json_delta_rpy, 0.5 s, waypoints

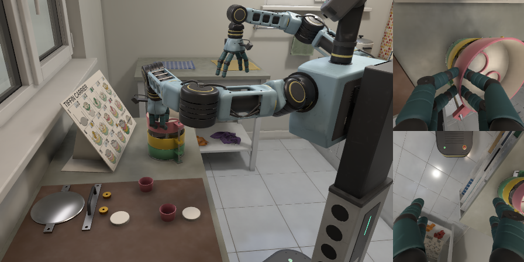R 472 48 302, 0 0 -100, 0 100 0, 112, tips 19 -66 131, 19 66 131, -19 66 131, -19 -66 131. L 463 407 153, 21 -21 -95, 66 -69 30, 0, tips 19 8 130, 19 -5 130, -19 -6 130, -19 6 131. Base. Camera -422 944 636, 70 -56 -44, -61 -79 2

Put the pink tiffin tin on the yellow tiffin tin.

{"right": {"position": {"x": 0.3, "y": -0.2, "z": -0.1}, "rotation": {"roll": 0.0, "pitch": -0.1, "yaw": 0.0}}, "left": {"position": {"x": -1.6, "y": -0.6, "z": -1.3}, "rotation": {"roll": -0.2, "pitch": -0.2, "yaw": 0.0}, "thumb": {"thumb_x": -0.3, "thumb_y": -23.9, "thumb_z": -15.7}, "index": {"index_x": -1.0, "index_y": 34.2, "index_z": -25.1}, "middle": {"middle_x": -1.0, "middle_y": 32.0, "middle_z": -22.1}, "ring": {"ring_x": -1.0, "ring_y": -37.7, "ring_z": -32.8}}}
